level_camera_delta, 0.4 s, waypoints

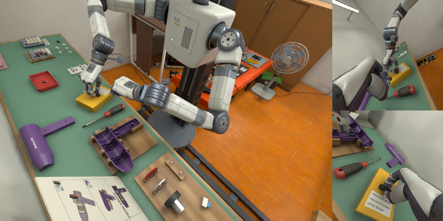R -264 548 584, -2 100 -4, -45 -4 -89, 8, tips 14 37 124, 23 60 125, 6 60 125, -10 43 56, -22 42 51. L -125 465 499, -41 87 28, 72 50 -49, 0, tips 21 -44 81, 18 -48 124, 6 -44 74, -10 -41 66, -22 -39 60. Base. Camera 1399, 11 73 68, 99 -14 0

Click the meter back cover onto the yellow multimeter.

R500524500501500500492t504524490i499488496m500488495r500500500l501499501 L499502498500501500500t501499500i500500500m500501500r500501501l500500501 B500500500
